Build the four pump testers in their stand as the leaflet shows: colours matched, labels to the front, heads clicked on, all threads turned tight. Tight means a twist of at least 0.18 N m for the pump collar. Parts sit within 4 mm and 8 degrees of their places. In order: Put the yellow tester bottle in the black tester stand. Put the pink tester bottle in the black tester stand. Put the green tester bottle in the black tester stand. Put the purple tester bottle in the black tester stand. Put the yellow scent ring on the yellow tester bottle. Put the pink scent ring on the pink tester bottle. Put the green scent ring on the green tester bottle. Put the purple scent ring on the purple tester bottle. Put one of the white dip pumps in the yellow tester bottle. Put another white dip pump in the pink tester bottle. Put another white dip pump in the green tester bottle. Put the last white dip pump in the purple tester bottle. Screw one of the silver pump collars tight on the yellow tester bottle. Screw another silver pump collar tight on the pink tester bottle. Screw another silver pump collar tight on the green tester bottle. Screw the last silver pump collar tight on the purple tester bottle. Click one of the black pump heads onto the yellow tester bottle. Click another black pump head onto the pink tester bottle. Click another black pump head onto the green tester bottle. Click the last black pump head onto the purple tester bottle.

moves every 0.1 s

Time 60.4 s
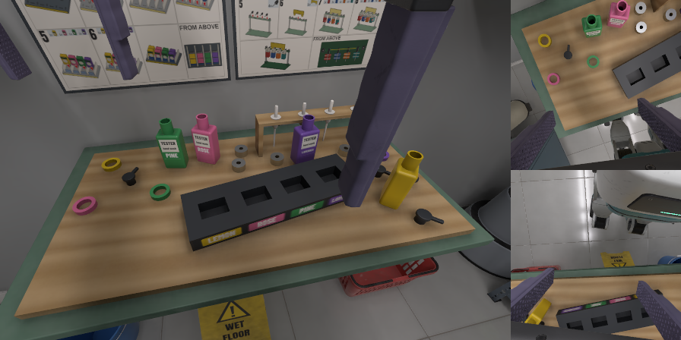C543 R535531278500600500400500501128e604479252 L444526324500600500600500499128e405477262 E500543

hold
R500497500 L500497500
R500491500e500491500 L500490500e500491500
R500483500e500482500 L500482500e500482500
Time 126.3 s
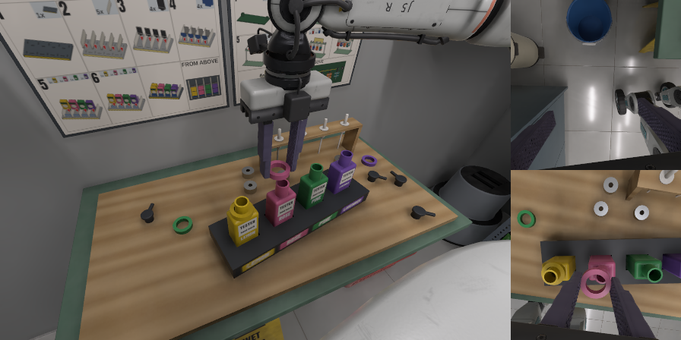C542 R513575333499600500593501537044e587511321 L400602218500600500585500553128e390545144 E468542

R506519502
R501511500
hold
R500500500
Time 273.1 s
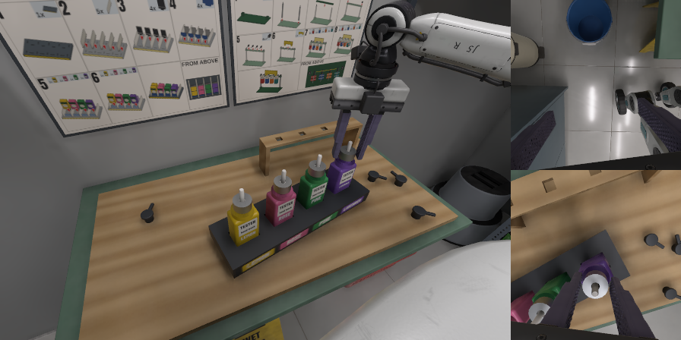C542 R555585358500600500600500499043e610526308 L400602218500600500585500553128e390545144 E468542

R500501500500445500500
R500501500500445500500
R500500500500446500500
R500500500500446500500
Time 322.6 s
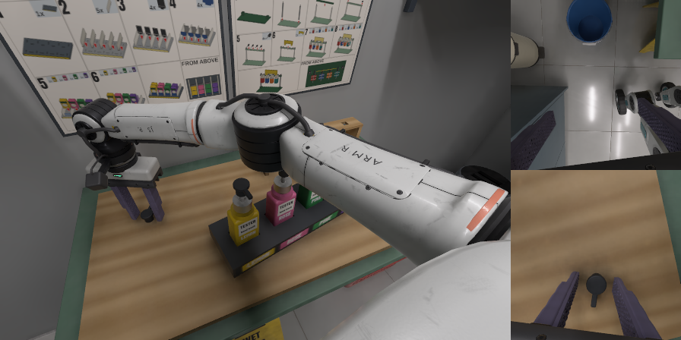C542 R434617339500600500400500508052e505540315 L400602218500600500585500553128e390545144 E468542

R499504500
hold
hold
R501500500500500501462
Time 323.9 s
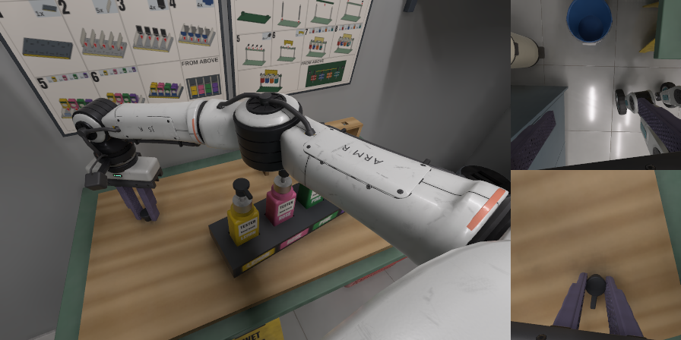C542 R434617338500600500400500510027e505540315 L400602218500600500585500553128e390545144 E468542

R504479501500509500500
R510478502500514500500
R518477503499517500500
R525475505499519500500
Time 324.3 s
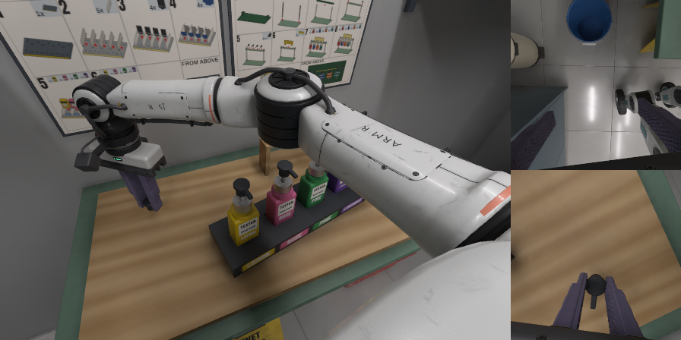C542 R440606340499600500405499532027e511535320 L400602218500600500585500553128e390545144 E468542

R530476505499519500500
R533478505500518499500
R534481506500519499500
R535482506499519499500
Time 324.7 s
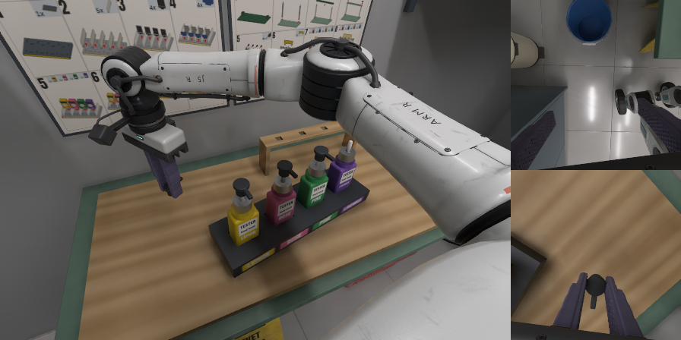C542 R454596342500600501419499558027e527528327 L400602218500600500585500553128e390545144 E468542

R535483506499518500500
R535484506499518500500
R536485505499519499500e534488505
R536484506500519499500
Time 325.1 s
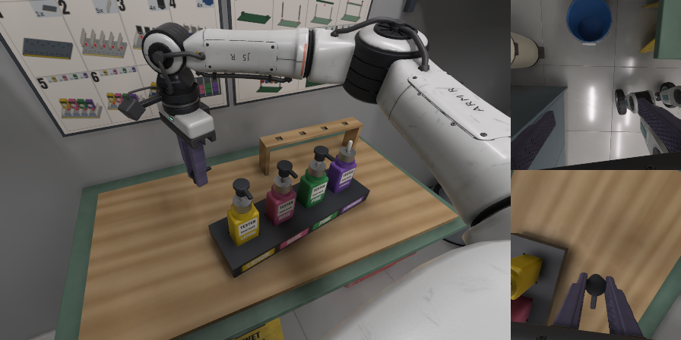C542 R470589345499600500438499579027e543524331 L400602218500600500585500553128e390545144 E468542

R536484506500519499500
R535485506499518500500
R535484506499518500500
R536484506500519499500
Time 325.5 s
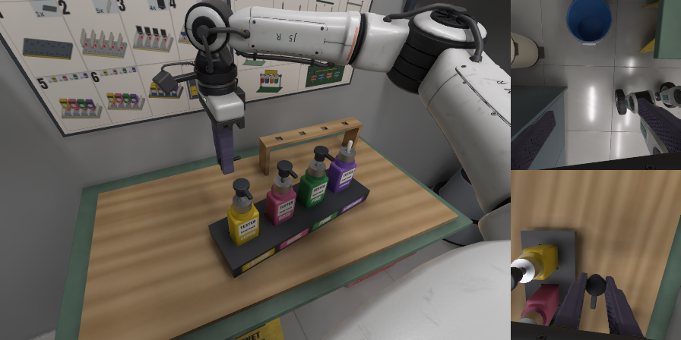C542 R486582347499600500463499593027e558521331 L400602218500600500585500553128e390545144 E468542

R536484506500519499500
R536485506500518499500
R535485506500518499500
R535484506499519500500
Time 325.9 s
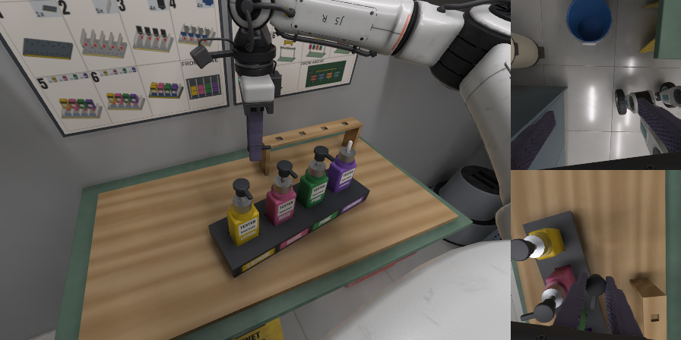C542 R500576349500600501488499599027e572519329 L400602218500600500585500553128e390545144 E468542

R536484506499519500500
R536485506500518499500
R535485506500518499500
R536486506500519499500e524497489
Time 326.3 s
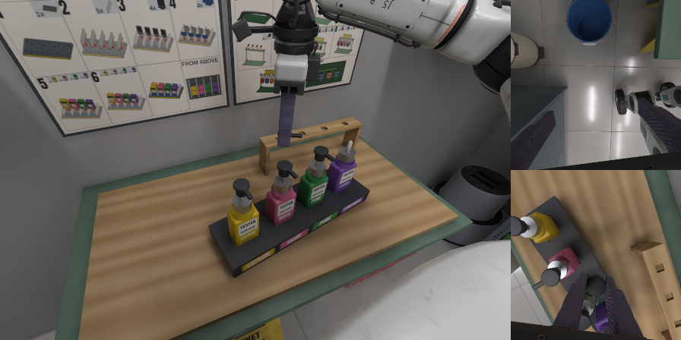C542 R518568352500600500520500598027e584519325 L400602218500600500585500553128e390545144 E468542

R537486506500519499500
R537487506500518500500
R537489506500518500500
R537491507500519499500
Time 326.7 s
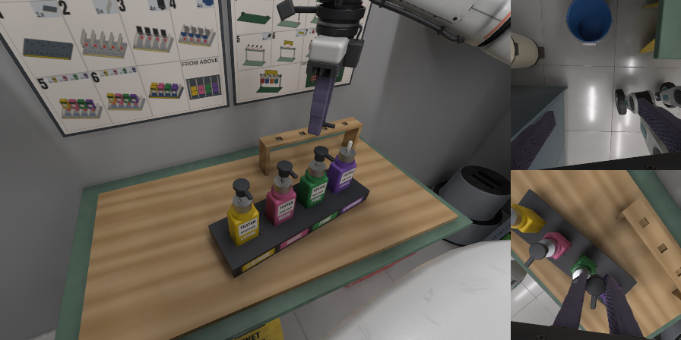C542 R534563355499600500547500588027e595520319 L400602218500600500585500553128e390545144 E468542

R538493507500519499500
R538496506500518499500
R535503506500518499500
R530510505500518499500
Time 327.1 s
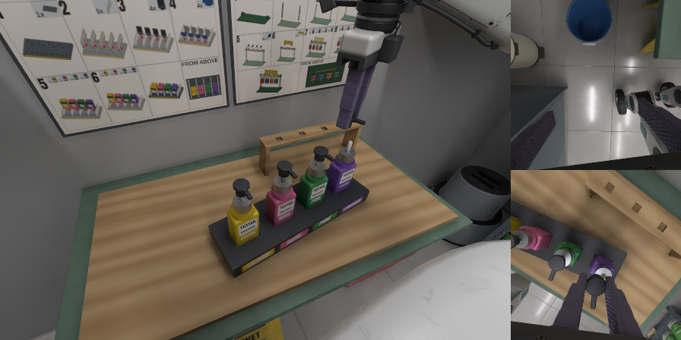C542 R550563358500600500570500571027e603523314 L400602218500600500585500553128e390545144 E468542

R521516503500518500500
R511519502500518500500
R504517501500514499500
R501512501500509499500
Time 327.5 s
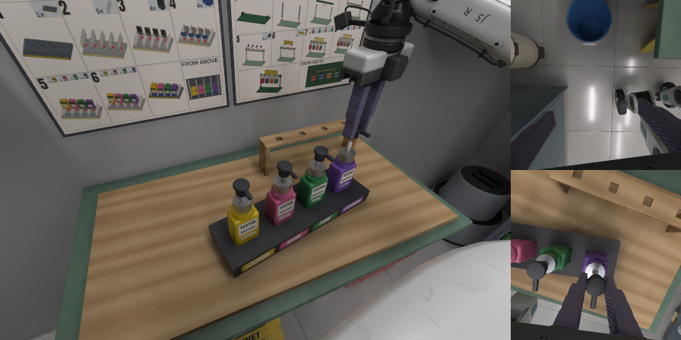C542 R555570358501600500585499553027e607527311 L400602218500600500585500553128e390545144 E468542

R500506500500504500500
hold
hold
hold
R500503500
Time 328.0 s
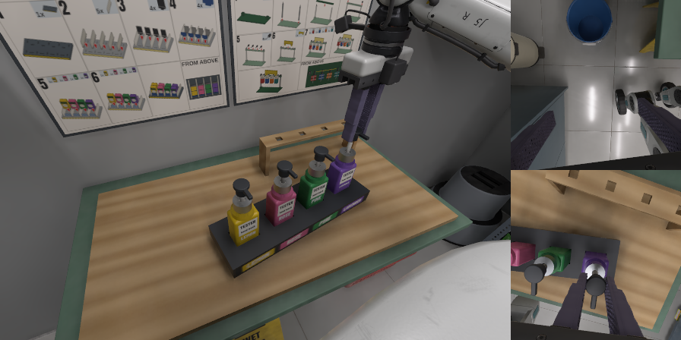C542 R555571358501600500586499551027e607527311 L400602218500600500585500553128e390545144 E468542

R500505500
R500506499
R500506499
R500508500
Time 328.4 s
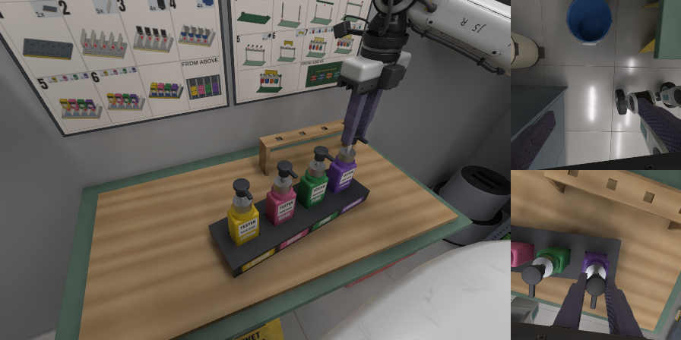C542 R555574358501600500586499551027e608528310 L400602218500600500585500553128e390545144 E468542

R500509500
R500511500500500500500
R501512500
R501511500
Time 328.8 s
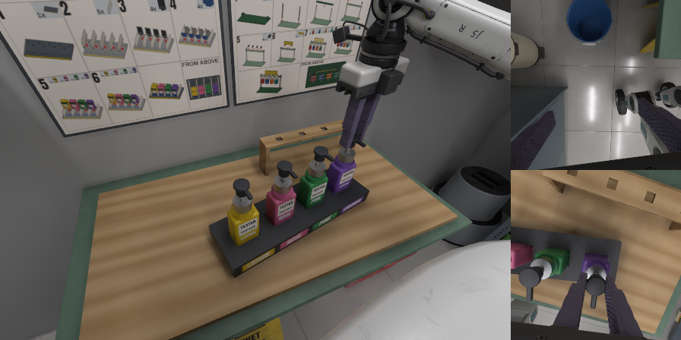C542 R555576358500600501586499551027e609529310 L400602218500600500585500553128e390545145 E468542

hold
R501504500
R501501500
R500500500
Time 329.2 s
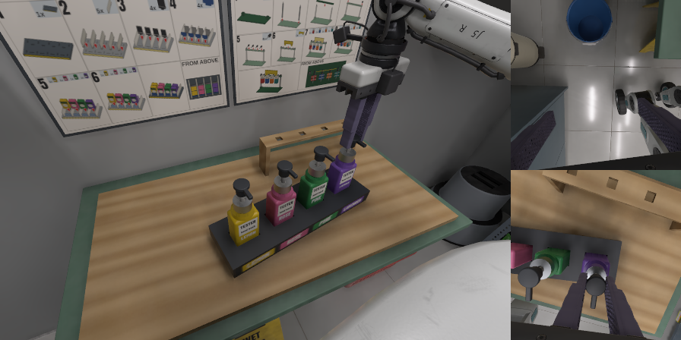C542 R555576358500600500586499551027e608529310 L400602218500600500585500553128e390545144 E468542

R500500500
hold
hold
R500500500500500500525
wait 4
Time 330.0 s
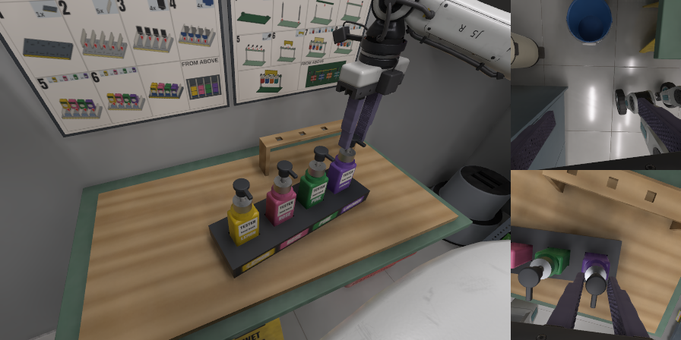C542 R555576358501600500586499551036e608529310 L400602218500600500585500553128e390545144 E468542

hold
hold
hold
R500489500
R499478498
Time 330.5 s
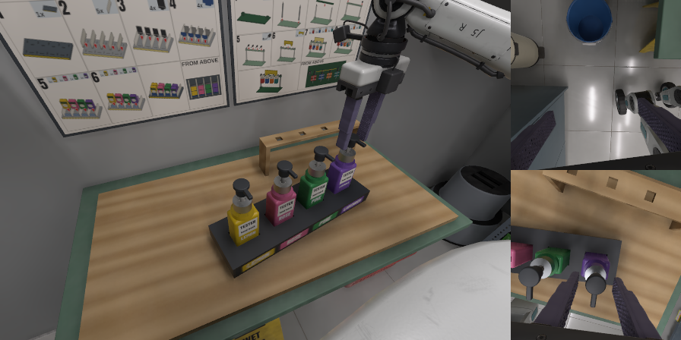C542 R555575358501600500586499551052e608528310 L400602218500600500585500553128e390545144 E468542

R495474486
R490476472
R486483460e504495495
R483490452e504496495
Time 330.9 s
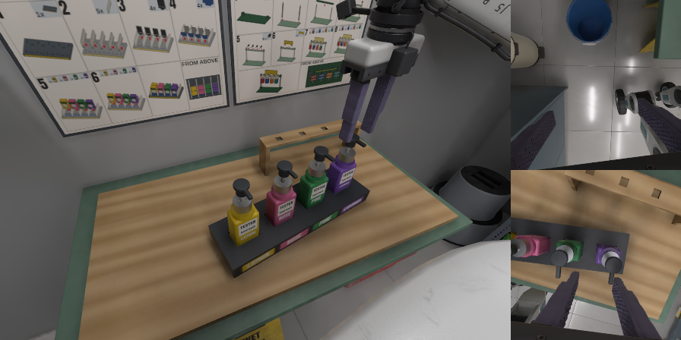C542 R552564350500600501586499551052e608526309 L400602218500600500585500553128e390545144 E468542

R482494448e503497496
R482496448
R483499452
R485503457
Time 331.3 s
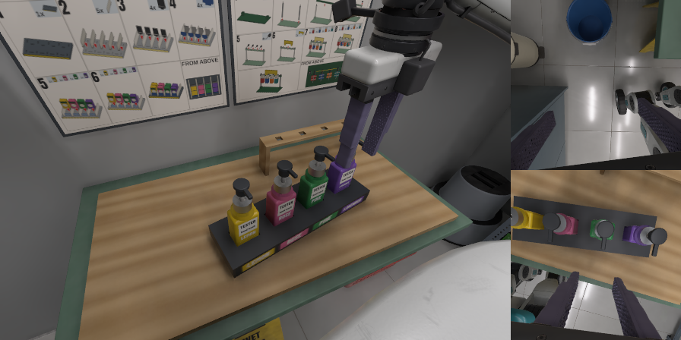C542 R543562325501600501586499551052e609525308 L400602218500600500585500553128e390545144 E468542

R489509469
R493512482
R497509492
R499503497
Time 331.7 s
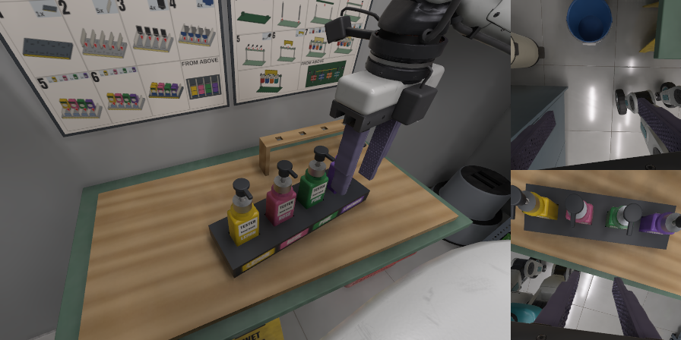C542 R540565316501600501586499551052e609525309 L400602218500600500585500553128e390545144 E468542

hold
hold
hold
hold
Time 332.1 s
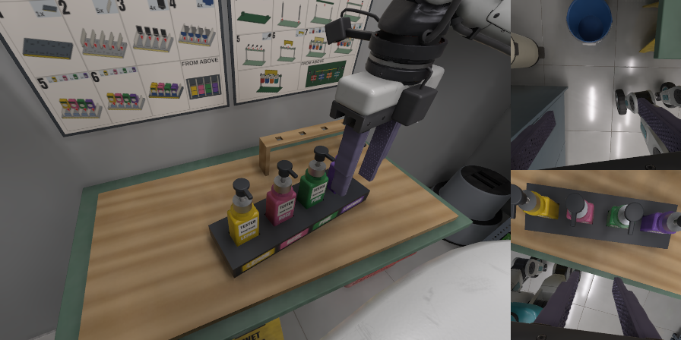C542 R540565316501600500586499551052e609525309 L400602218500600500585500553128e390545144 E468542

hold
hold
hold
hold
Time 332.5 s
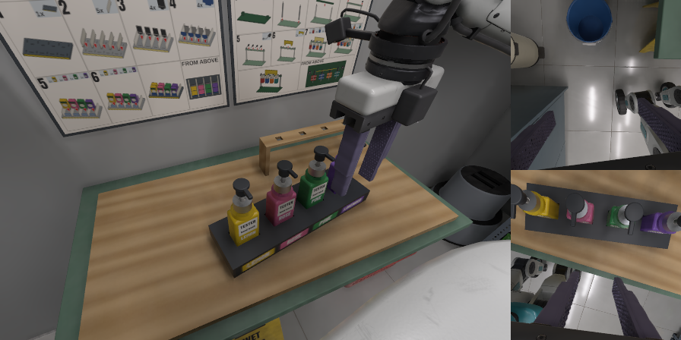C542 R540565316501600500586499551052e609525308 L400602218500600500585500553128e390545144 E468542

done
